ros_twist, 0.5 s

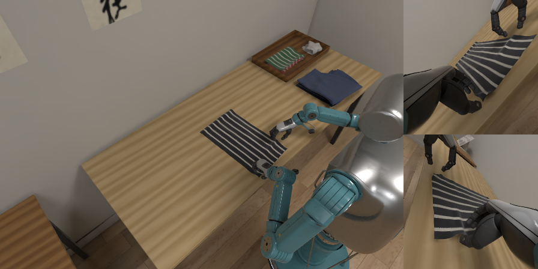R 466 -110 42, 7 8 -99, 63 77 10, 31, tips 15 24 125, 21 70 126, 4 70 126. L 386 128 42, 15 -2 -99, -98 14 -15, 31, tips 15 -24 125, 21 -70 125, 4 -70 125. Base. Camera 28 792 1223, 48 -40 -78, -66 -75 -2

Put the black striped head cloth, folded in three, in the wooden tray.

right_twist: {linear: {x: 0.036, y: 0.026, z: 0.054}, angular: {x: 0.00, y: 0.00, z: -0.62}}
right_gripper: {position: 0.043}
right_thumb: {thumb_x: 0.000, thumb_y: -0.004, thumb_z: 0.000}
right_index: {index_x: 0.000, index_y: 0.002, index_z: 0.000}
right_middle: {middle_x: 0.000, middle_y: 0.002, middle_z: 0.000}
left_twist: {linear: {x: 0.102, y: -0.005, z: 0.051}, angular: {x: 0.01, y: 0.05, z: 0.09}}
left_gripper: {position: 0.043}
left_thumb: {thumb_x: 0.000, thumb_y: 0.002, thumb_z: 0.000}
left_index: {index_x: 0.000, index_y: -0.003, index_z: 0.000}
left_middle: {middle_x: 0.000, middle_y: -0.002, middle_z: 0.000}
cmd_vel: {linear: {x: 0.000, y: 0.000}, angular: {z: 0.000}}
